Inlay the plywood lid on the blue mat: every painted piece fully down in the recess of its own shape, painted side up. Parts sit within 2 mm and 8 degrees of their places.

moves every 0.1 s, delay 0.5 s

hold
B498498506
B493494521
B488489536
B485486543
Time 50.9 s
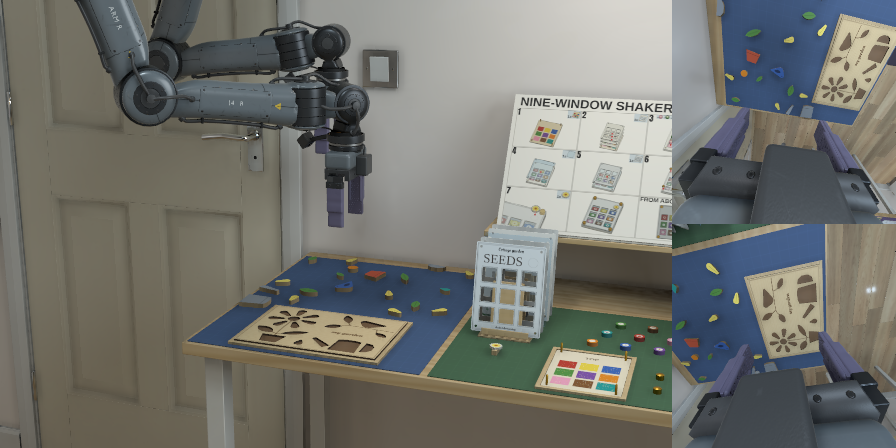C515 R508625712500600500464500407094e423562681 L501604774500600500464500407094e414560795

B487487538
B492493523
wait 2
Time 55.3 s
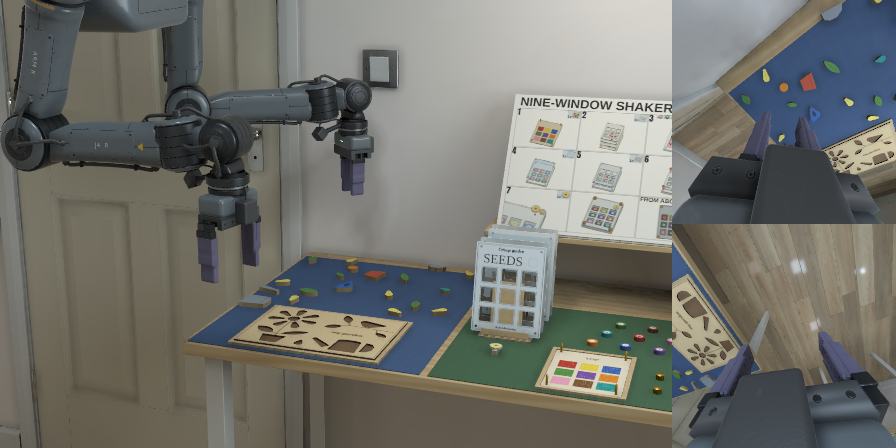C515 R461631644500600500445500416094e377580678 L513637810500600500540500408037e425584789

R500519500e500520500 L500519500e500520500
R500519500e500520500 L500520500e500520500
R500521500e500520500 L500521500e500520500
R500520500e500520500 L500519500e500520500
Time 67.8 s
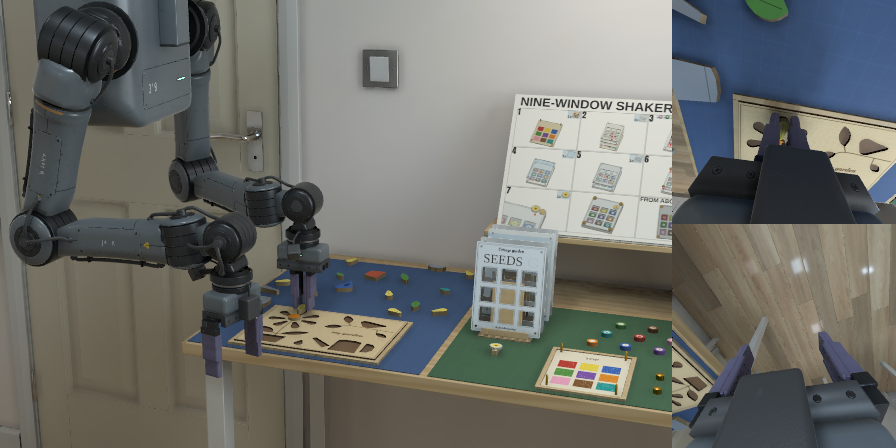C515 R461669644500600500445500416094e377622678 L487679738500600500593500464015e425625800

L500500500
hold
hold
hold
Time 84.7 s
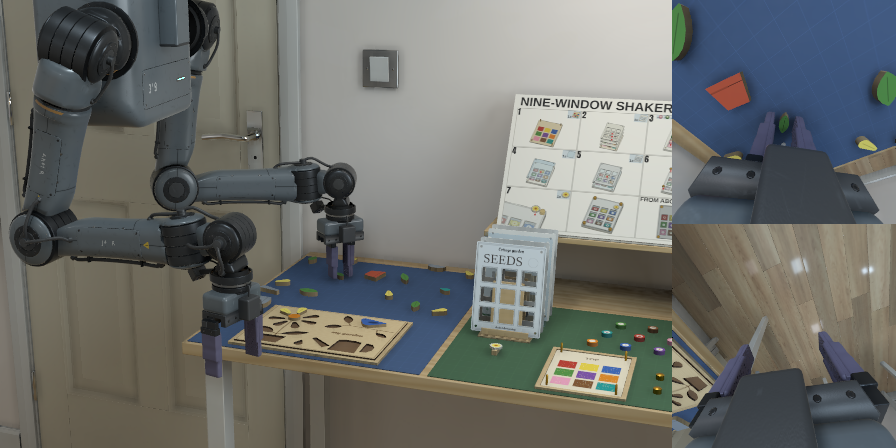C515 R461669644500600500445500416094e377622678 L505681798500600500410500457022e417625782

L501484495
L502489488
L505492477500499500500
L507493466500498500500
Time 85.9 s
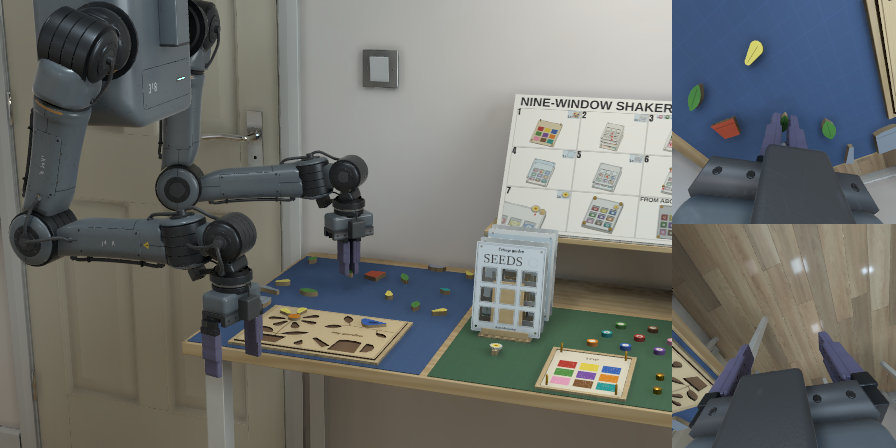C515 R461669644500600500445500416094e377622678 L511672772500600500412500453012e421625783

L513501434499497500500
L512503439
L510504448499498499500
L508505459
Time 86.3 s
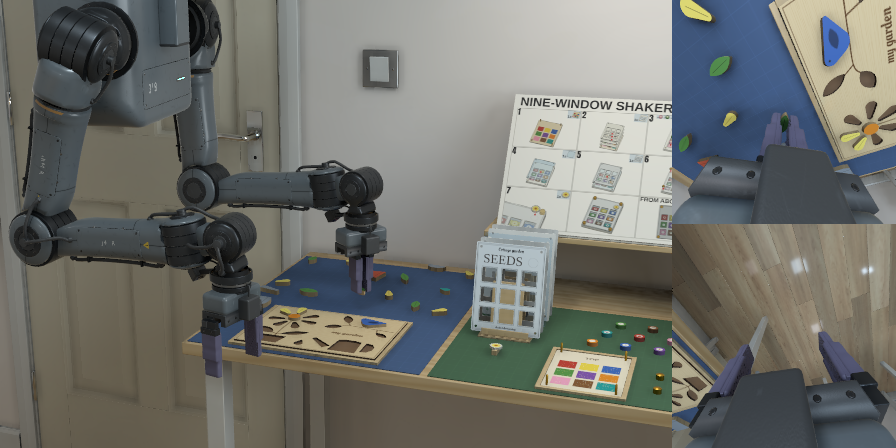C515 R461669644500600500445500416094e377622678 L516672743500600501414500449012e433625782

L505507473499499500500
L503507484
L501506493500499500500
L500505498
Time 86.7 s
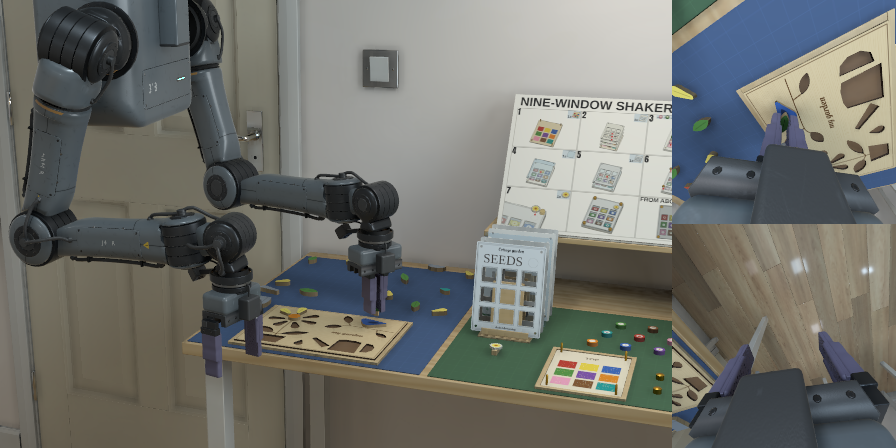C515 R461669644500600500445500416094e377622678 L522673715500600501416500446012e449622771

L500503500
hold
hold
L500502500
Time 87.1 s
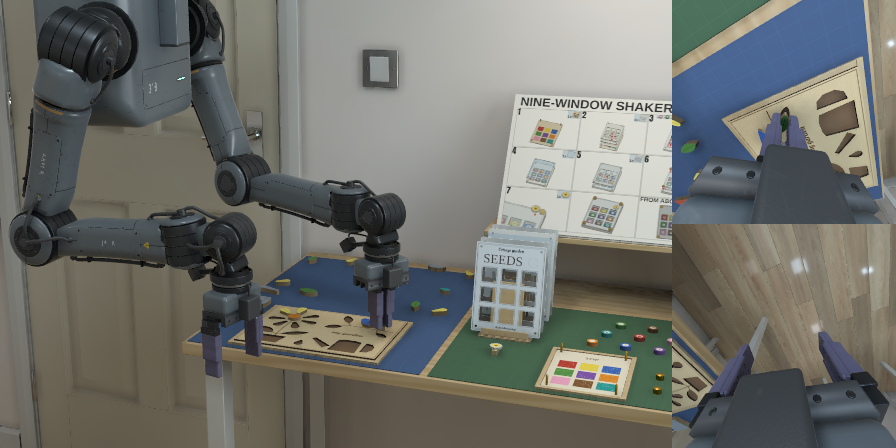C515 R461669644500600500445500416094e377622678 L524676705500600500417500444012e456617764

L500504500
L500504500
L500504500
L500505500
L500504500
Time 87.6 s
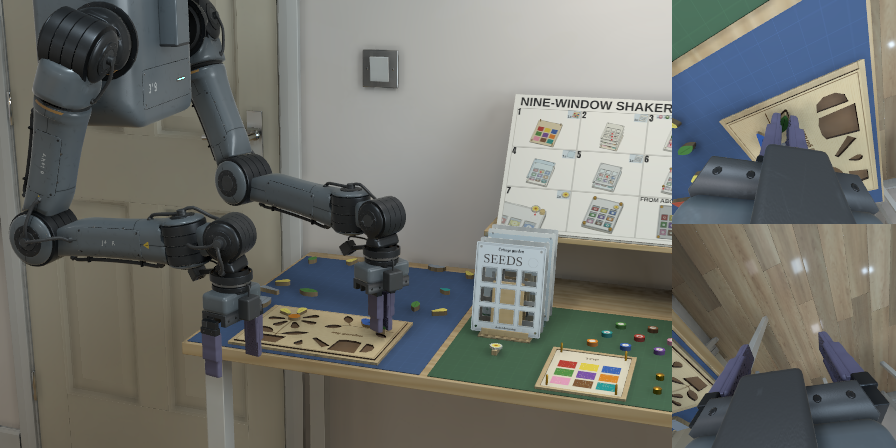C515 R461669644500600500445500416094e377622678 L524677704500600500417500444012e456617764

L500502500
hold
hold
L500501500500500500510
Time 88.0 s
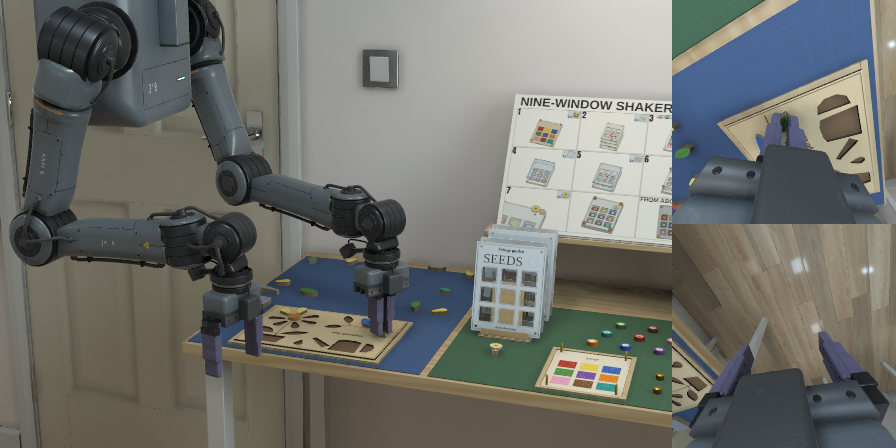C515 R461669644500600500445500416094e377622678 L524679704500600500417500444012e456617764

L500501500500500500507
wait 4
L500496500
L500488500
L503485503500496500500
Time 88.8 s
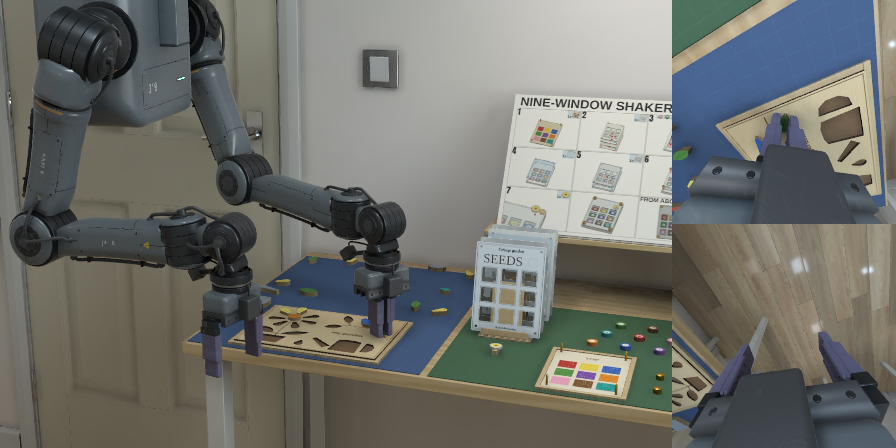C515 R461669644500600500445500416094e377622678 L524680704500600500417500444012e456617764

L509487509500490500500
L520491520500479500511
L532495532500466500500
L540498540500457500500
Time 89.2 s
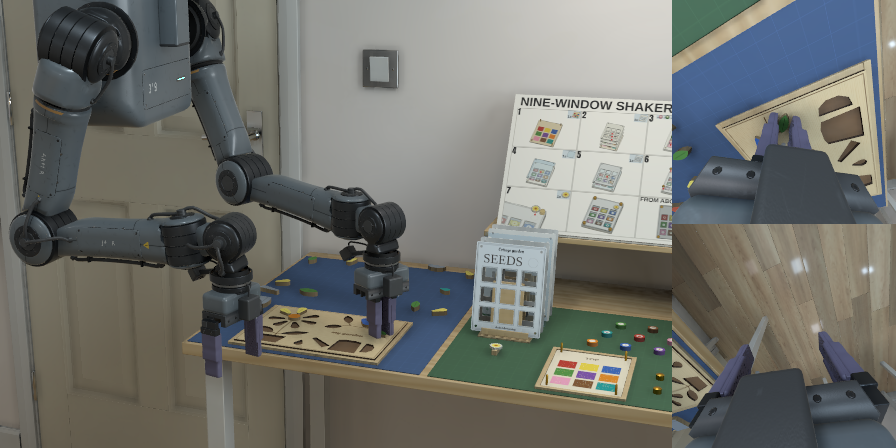C515 R461669644500600500445500416094e377622678 L524679704500600500417500444019e456617764

L543499543500453500500
L543500543500453500500
L542500542501455499500
L535501536501462499500
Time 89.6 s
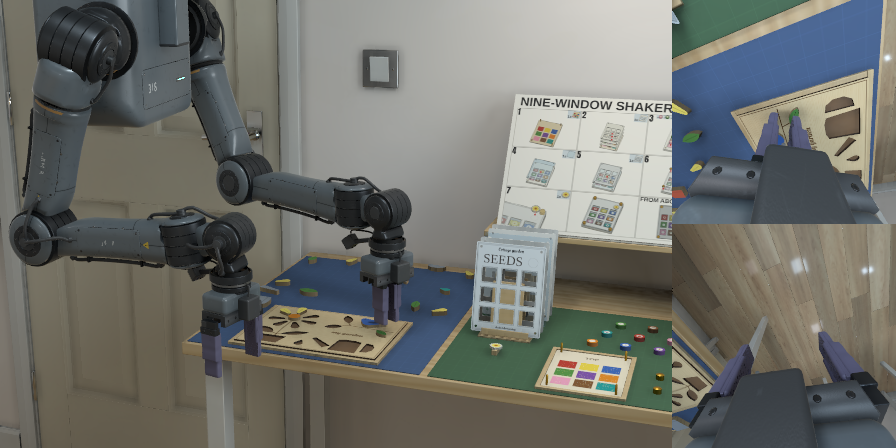C515 R461669644500600500445500416094e377622678 L529674709500600500428500431019e457617765

L524502524500474500500
L512504513500486500500
L505505504
L500505501501499499500
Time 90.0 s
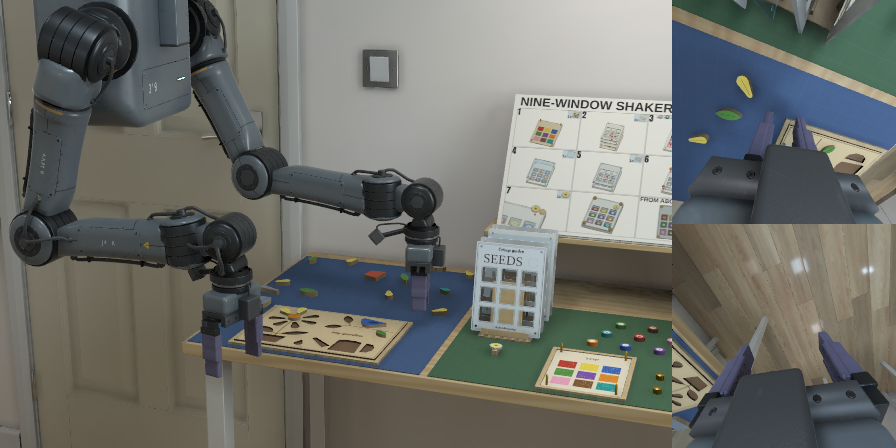C515 R461669644500600500445500416094e377622678 L546673727499600499488499401030e466614767

hold
L500500500500500500500
hold
hold
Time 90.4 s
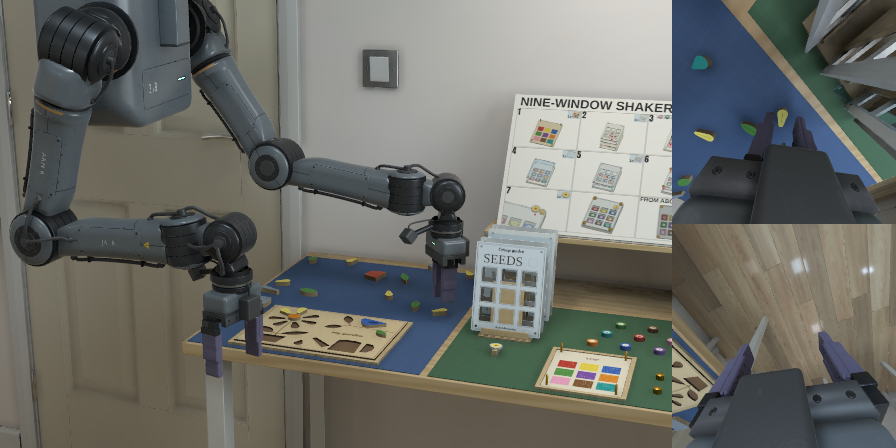C515 R461669644500600500445500416094e377622678 L558675739500600500531500405030e473610768

L500506500500499500500
L500511500
L500512500500499500500
L501510500
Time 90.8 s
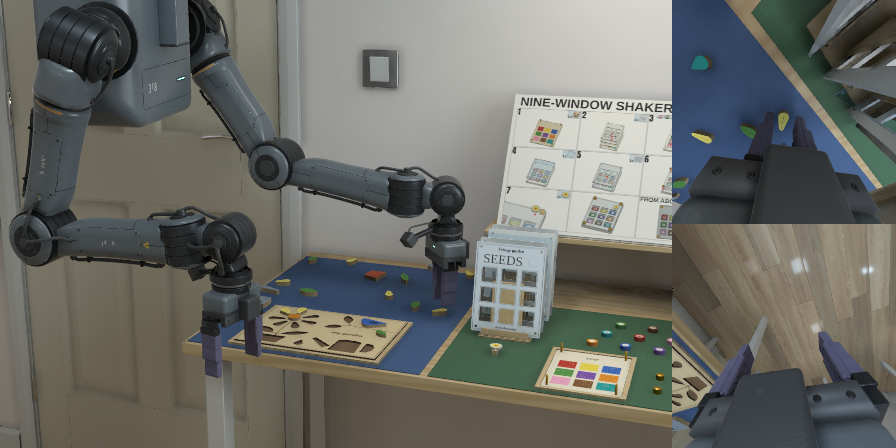C515 R461669644500600500445500416094e377622678 L558676739500600500531500405030e473610768

L501506500
L501502500500500500470
L500501500
hold
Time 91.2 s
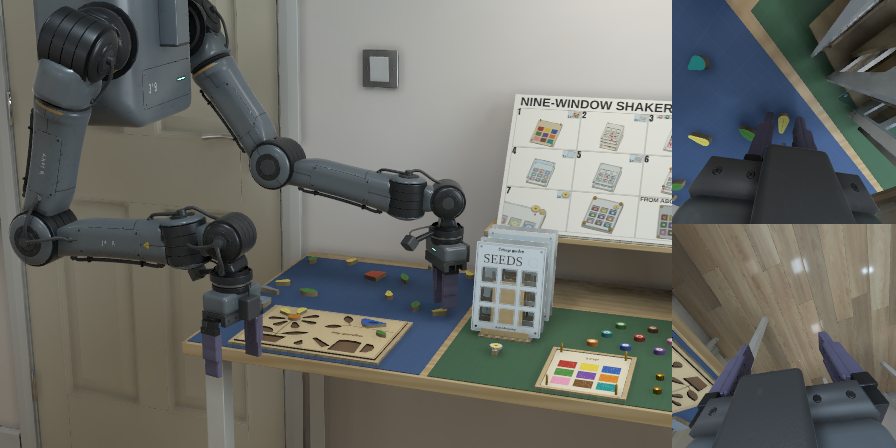C515 R461669644500600500445500416094e377622678 L558678739500600500532500405030e474610767

hold
hold
hold
L500498500
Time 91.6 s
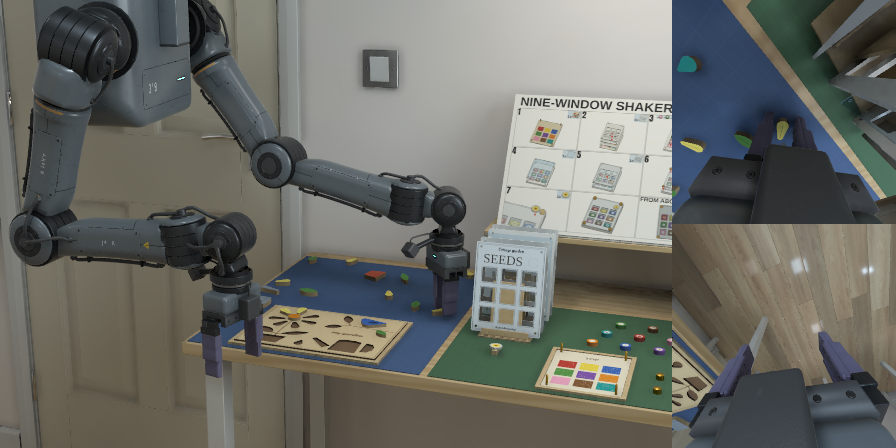C515 R461669644500600500445500416094e377622678 L558681739500600500532500405030e474609766

L500491500
L499484500
L494484500
L486487498
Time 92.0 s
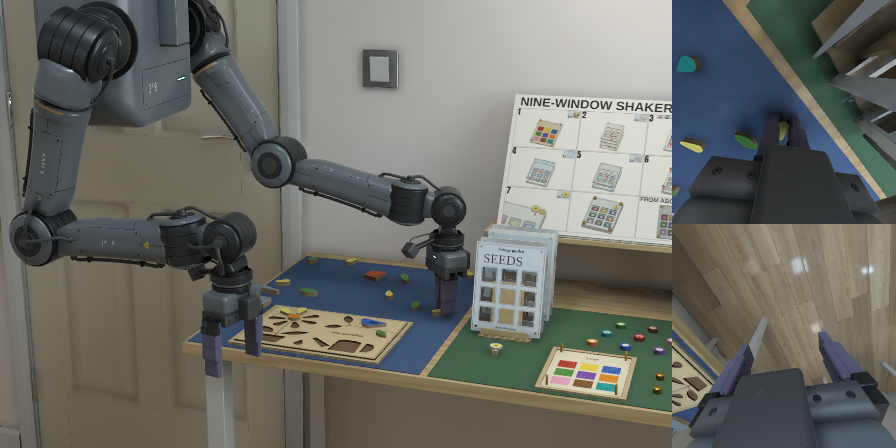C515 R461669644500600500445500416094e377622678 L558681739500600500532500405015e474609766

L473491497
L461493496
L450496495500501500500
L443499493
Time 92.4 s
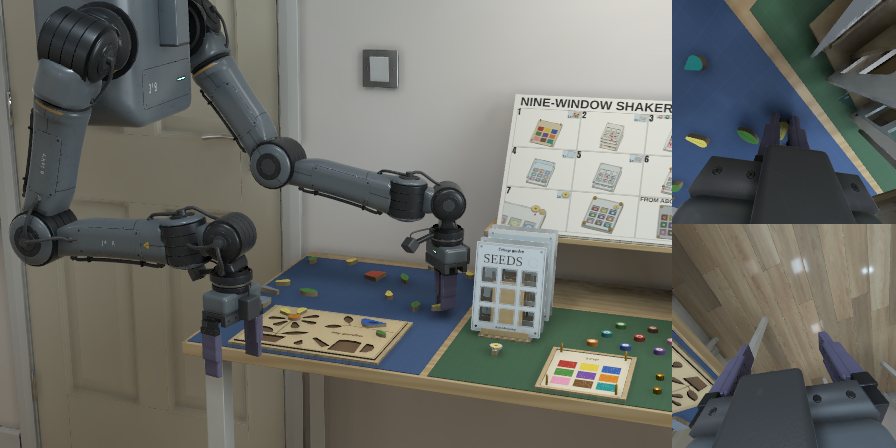C515 R461669644500600500445500416094e377622678 L558676739500600500533500405015e473611768

L440501493
L439501493500501501500
L439501494
L441502494500501501500
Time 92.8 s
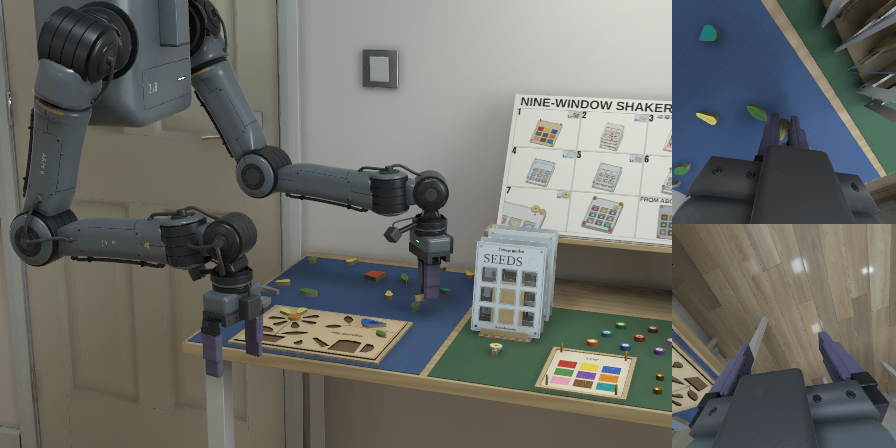C515 R461669644500600500445500416094e377622678 L547672738500600500532500405015e464616772

L447504494
L456507495
L469509496
L481509498
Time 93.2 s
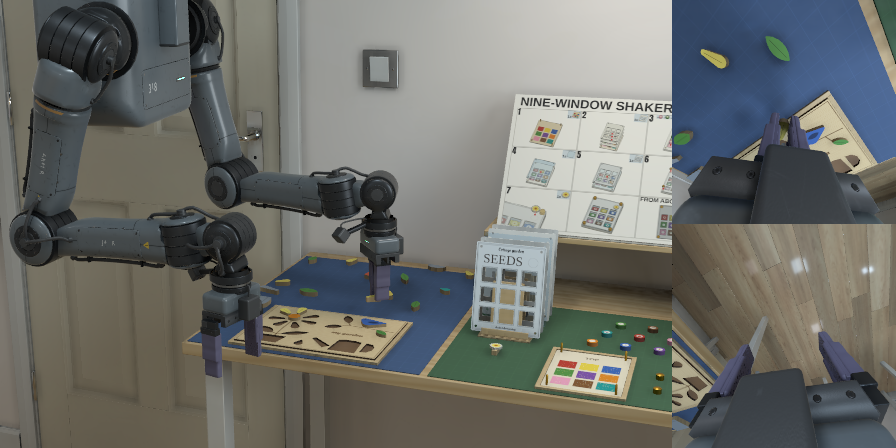C515 R461669644500600500445500416094e377622678 L518672734501600500531500405015e443624785

L492508499
L498506499
L500503500
hold
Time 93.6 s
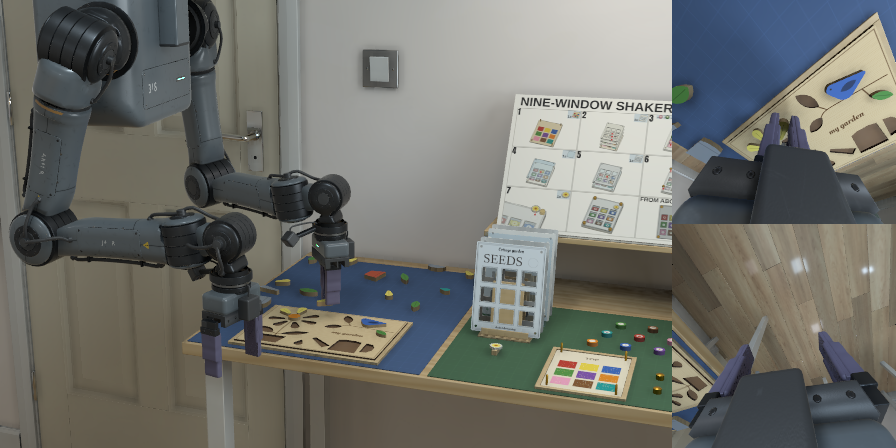C515 R461669644500600500445500416094e377622678 L497674732500600500530500405015e433625794

hold
hold
L501502500
L501504500
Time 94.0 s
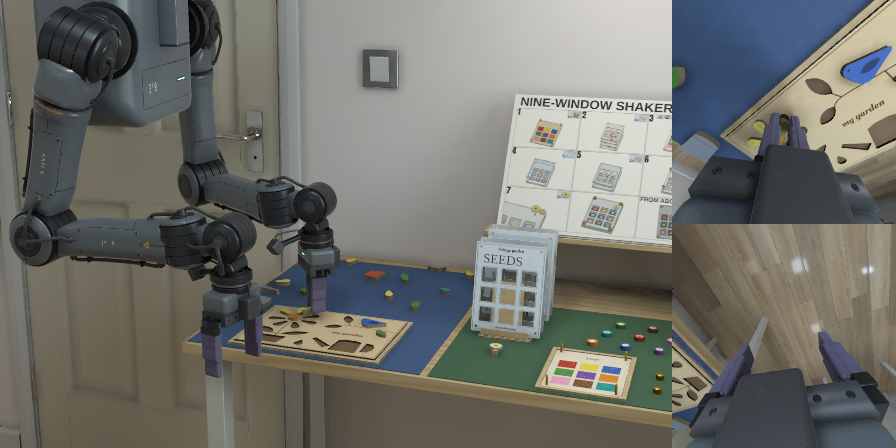C515 R461669644500600500445500416094e377622678 L493677731500600500530500405015e431625794

L501504500
L500504500
L500505500
L500504500
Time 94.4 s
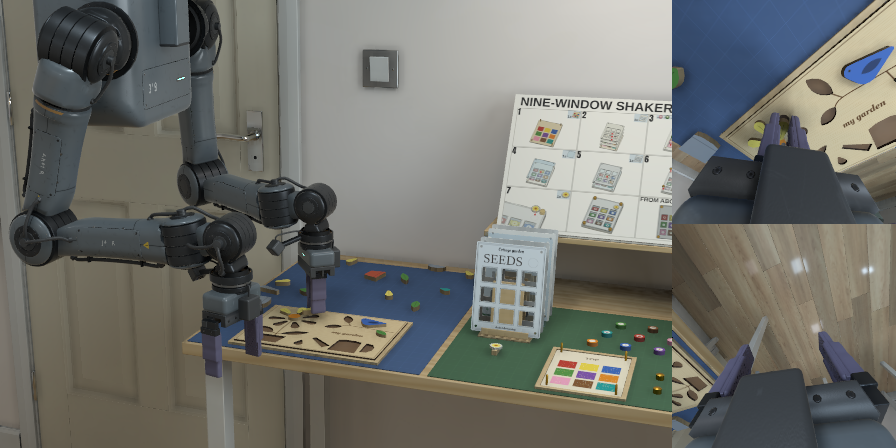C515 R461669644500600500445500416094e377622678 L493677731500600500530500405015e431625794

L500502500
hold
hold
L501501500500500500510
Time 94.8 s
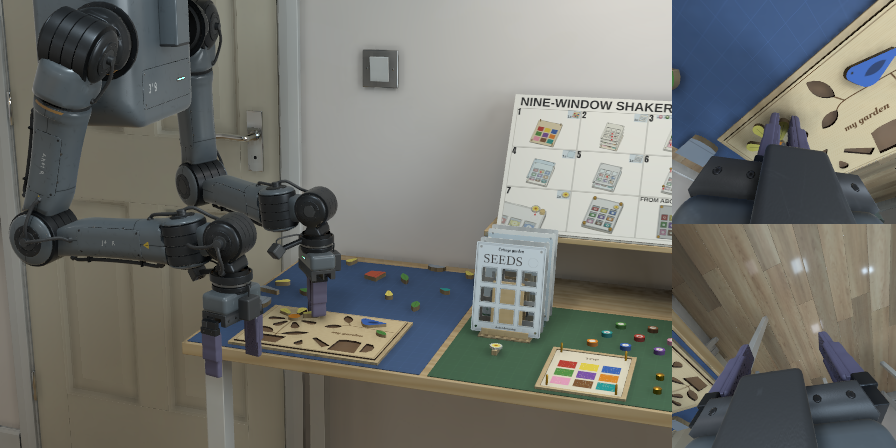C515 R461669644500600500445500416094e377622678 L493679731500600500530500405015e431625793

L501501500500500500507
hold
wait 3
L500496500
L500488500
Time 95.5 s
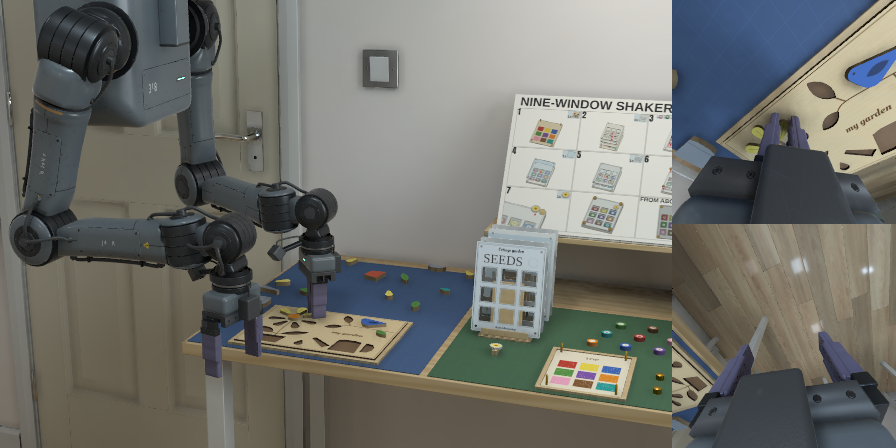C515 R461669644500600500445500416094e377622678 L494680731500600500530500405015e430625792

L500485503
L502489508500499500500
L503494517500497500508
L505496528500496500500
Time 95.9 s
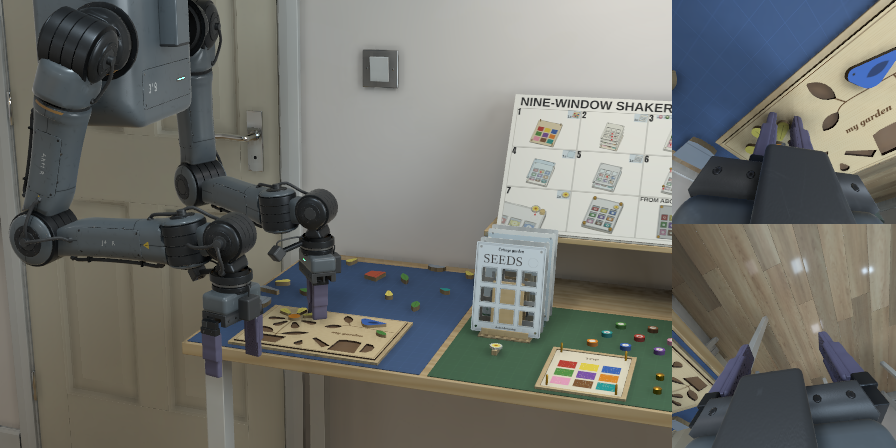C515 R461669644500600500445500416094e377622678 L494679731500600500530500405022e430625793

L508497541500494500500
L510498552500492500500
L512498560500492500500
L513499564501491500500
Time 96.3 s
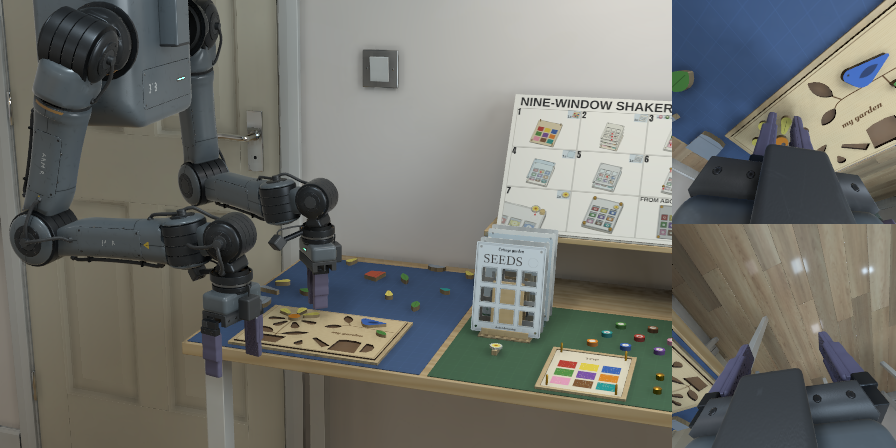C515 R461669644500600500445500416094e377622678 L494675734500600500531500405022e432625795

L513500565501490500500
L513501566500490500500
L513500566500491500500
L513500566501491500500
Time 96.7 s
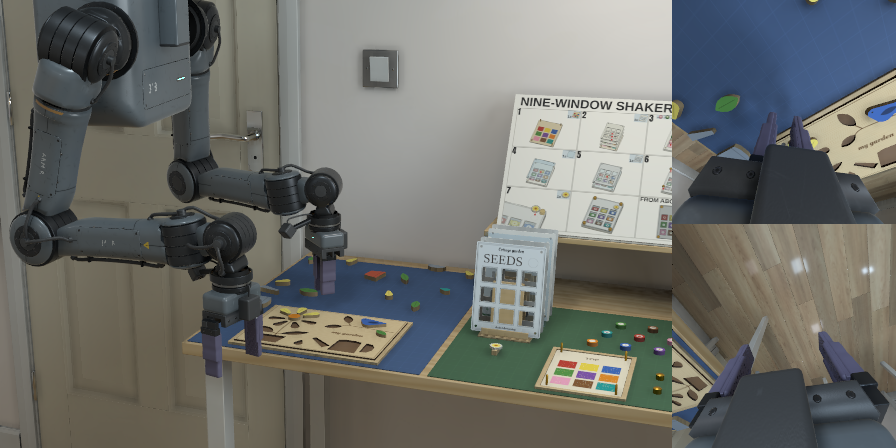C515 R461669644500600500445500416094e377622678 L498673757500600499542499409022e423624801

L514500565501490500500
L513501563501490500500
L512502555501492500500
L510502545501494500500
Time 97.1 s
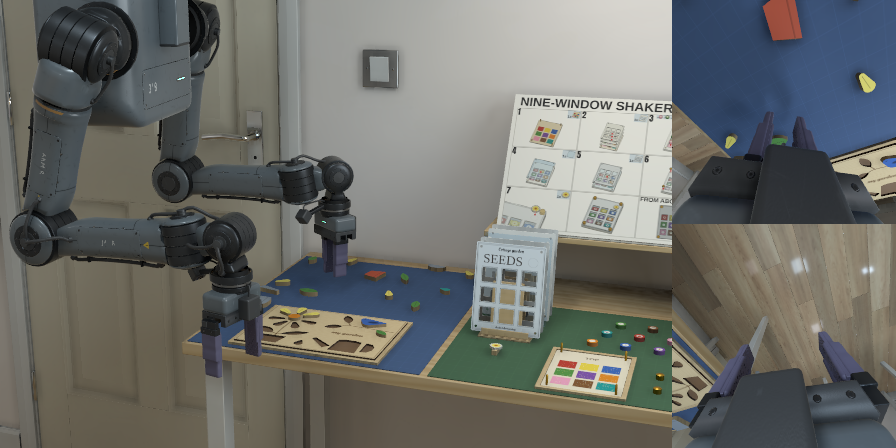C515 R461669644500600500445500416094e377622678 L504673786500600499555499416030e417624798

L507502532501496500500
L505502520501497500500
L503503511
L502504504
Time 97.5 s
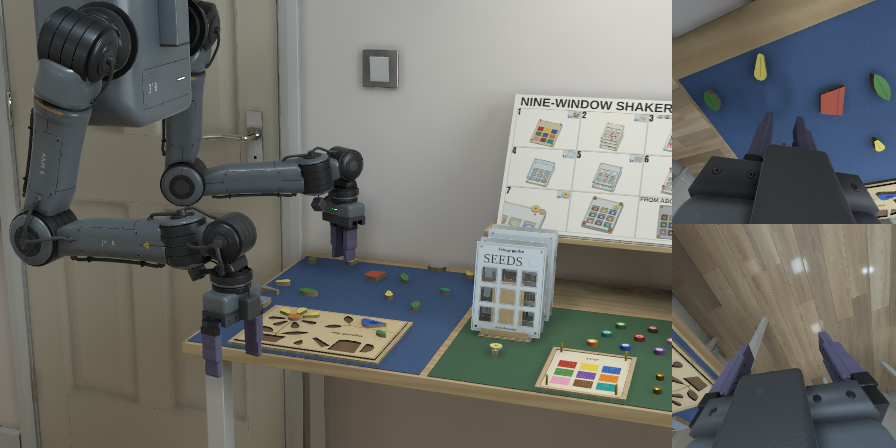C515 R461669644500600500445500416094e377622678 L508674810500600499565500424030e421625796

L501503500
L500502500
hold
hold
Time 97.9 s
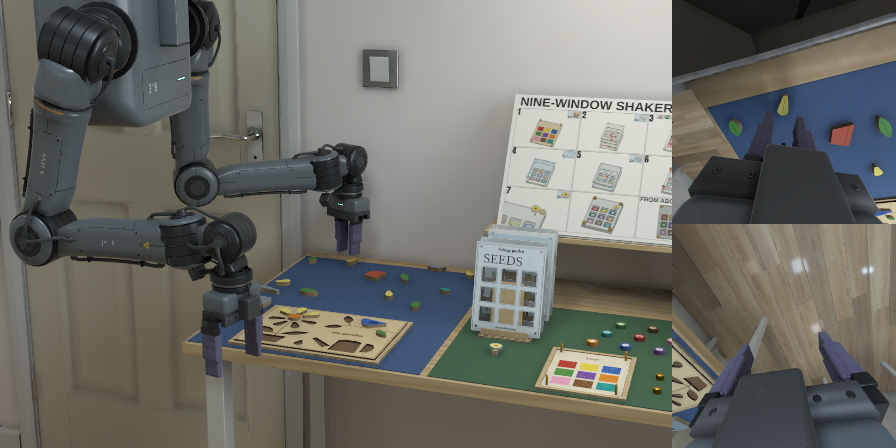C515 R461669644500600500445500416094e377622678 L510674823500600500570500428030e427625796

hold
L500506500
L500511500
L500512499
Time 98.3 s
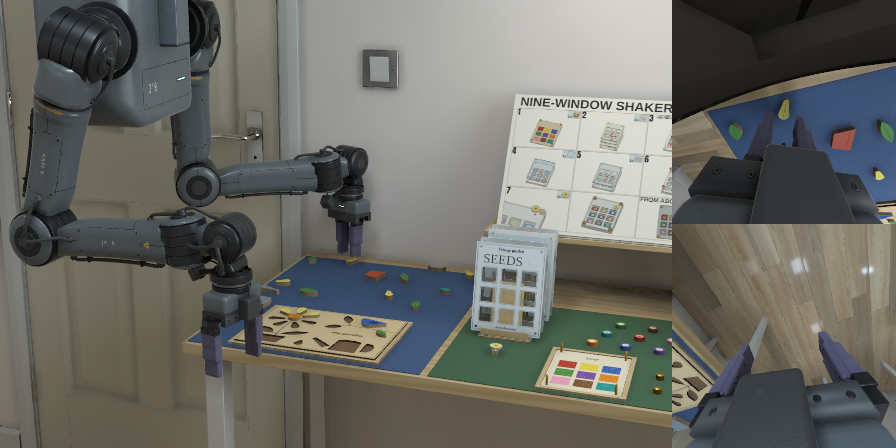C515 R461669644500600500445500416094e377622678 L511676824500600500569500428030e428625795

L500510499
L500506500
L500502501500500499470
L500501501
hold
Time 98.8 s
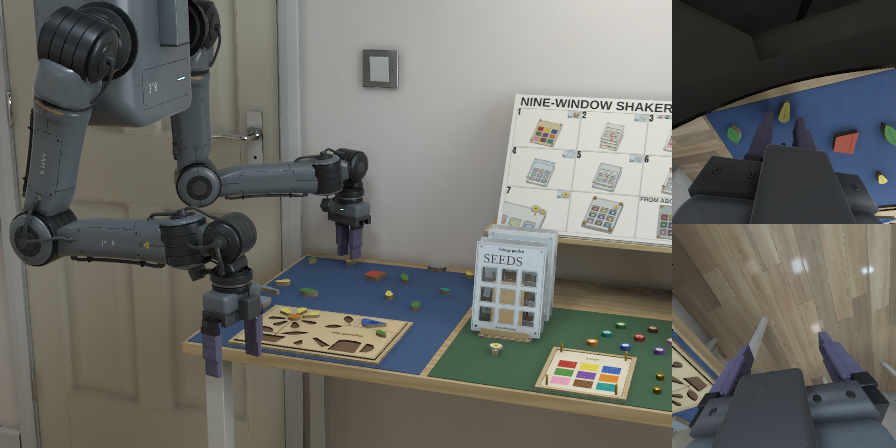C515 R461669644500600500445500416094e377622678 L511679824500600500569500428030e428625793

hold
hold
hold
L500498500
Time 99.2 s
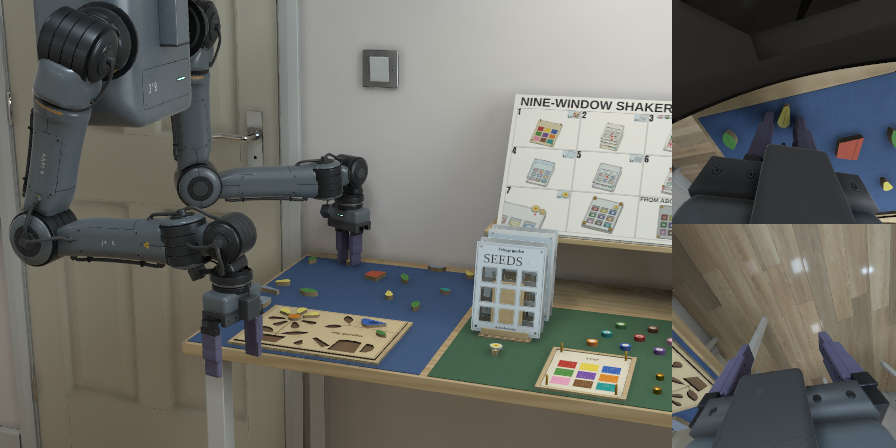C515 R461669644500600500445500416094e377622678 L511681824500600500570500428030e428626792

L500491500
L500484499
L498485496500501500500
L496490490500503501500
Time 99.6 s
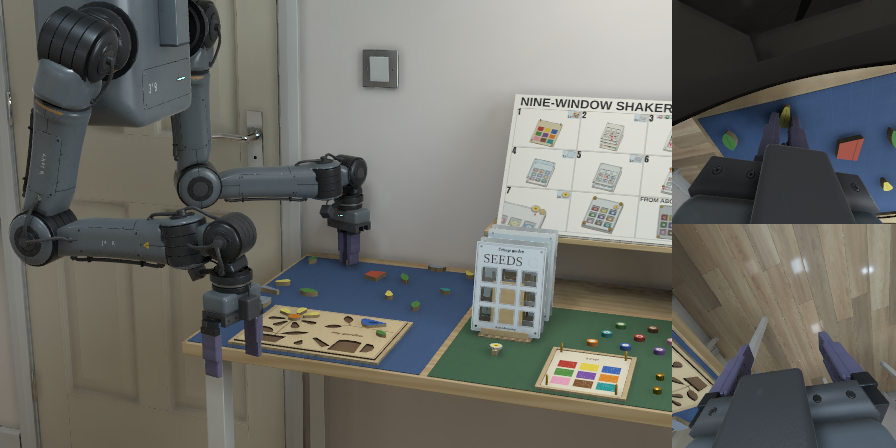C515 R461669644500600500445500416094e377622678 L511681824501600500570500428015e428626792

L491493481499505501500
L488493472499508500500
L483494461500511500500e475497504
L479496452500513500500e472496508
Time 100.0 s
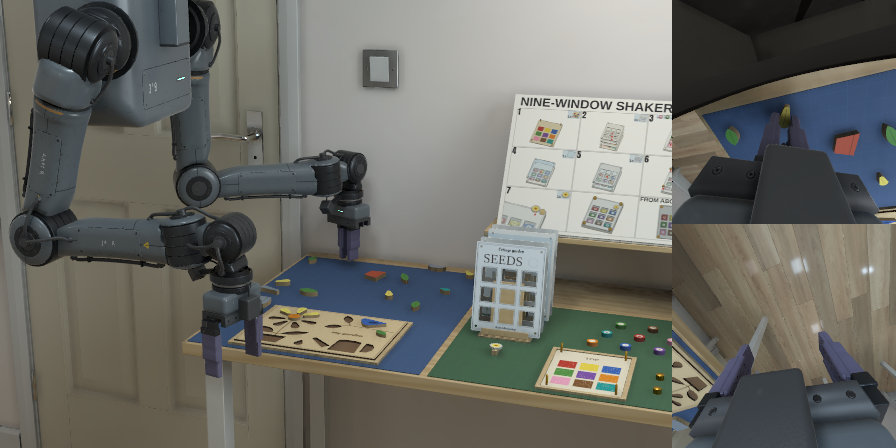C515 R461669644500600500445500416094e377622678 L511677823501600500570500428015e427625794

L476498446500515500500
L475499442499517500500
R500500500 L474500439499517500500
L474500439499517500500
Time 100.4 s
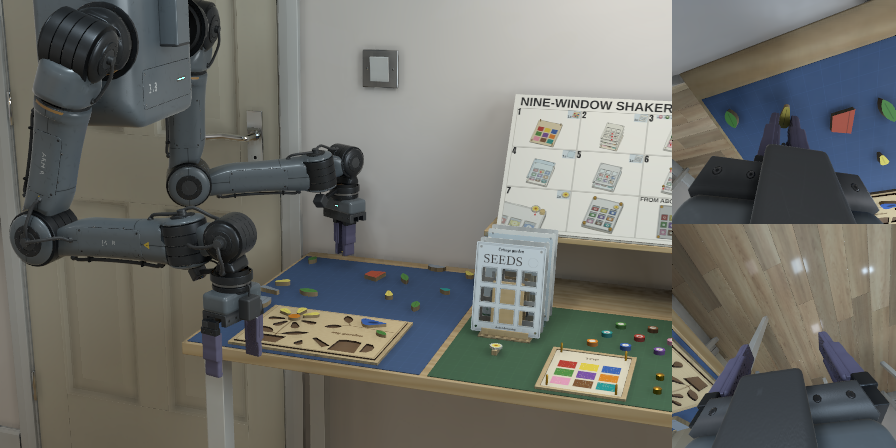C515 R461669644500600500445500416094e377622678 L507673816500600500564500423015e422625795

L474500439500517500500
L474500439499517500500
L475500439499517500500
L475500438499517500500
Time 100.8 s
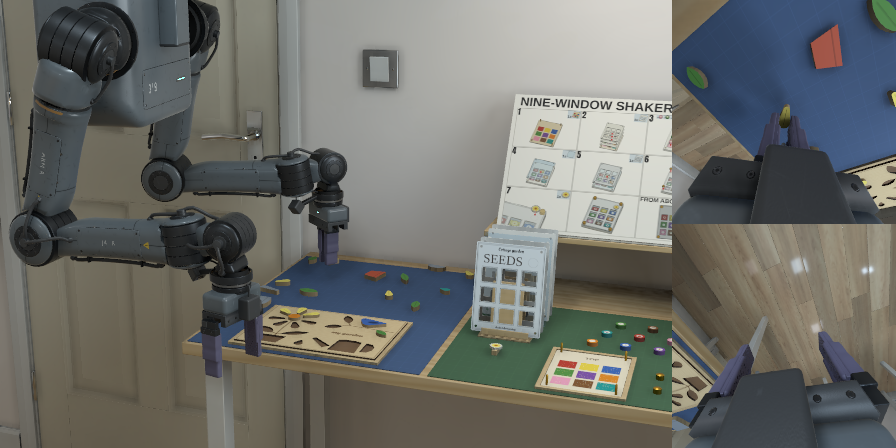C515 R461669644500600500445500416094e377622678 L497672792500600501545500411015e410623800

L477502443500516501500
L479504448499515501500
L483505458499512500500
L486506467499509500500
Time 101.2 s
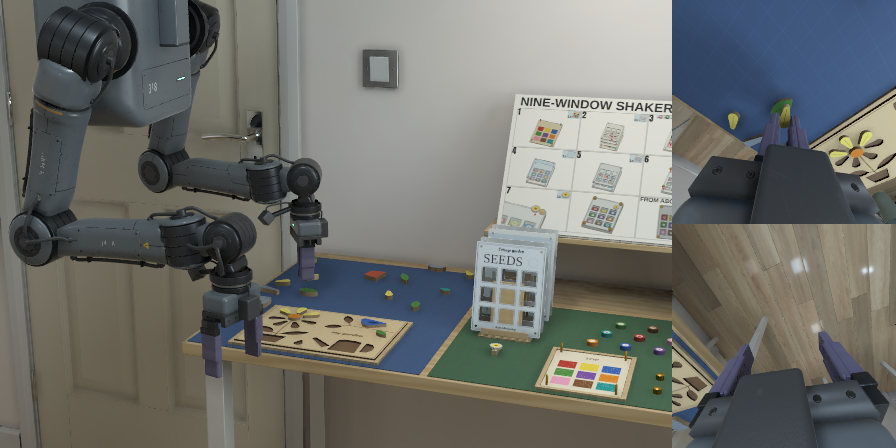C515 R461669644500600500445500416094e377622678 L486672766501600501520501402015e409620809

L492506478500506500500
L496506486500504500500
L499506494
L499505498
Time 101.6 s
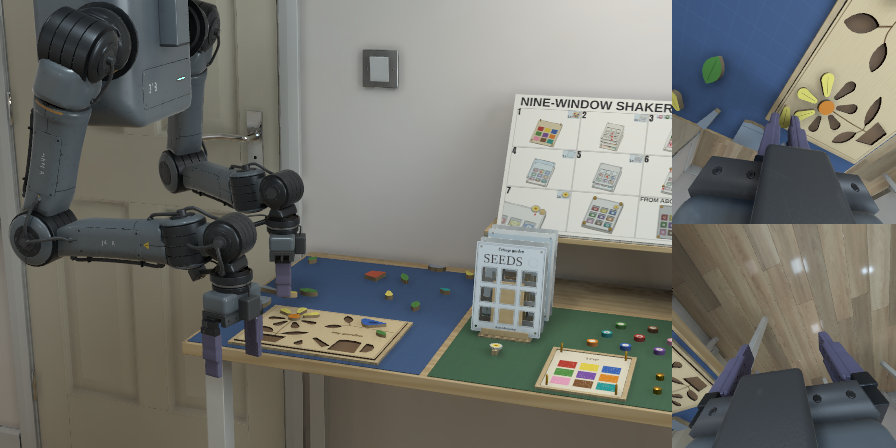C515 R461669644500600500445500416094e377622678 L474673738500600500494500400015e421623809

L500503500
hold
hold
hold
